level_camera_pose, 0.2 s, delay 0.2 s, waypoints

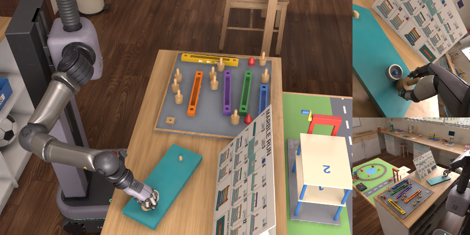R -136 1090 706, 0 100 1, 94 0 -35, 30, tips 14 18 105, 18 62 106, 2 59 106, -9 34 56. Base. Camera 1961, -2 71 70, 100 3 0
R466773427500600501594500465030t500500500i500500500m500500500r500500500 B500500500

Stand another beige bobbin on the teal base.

R466764427500600500594500466044t499493499i502506499m502508499
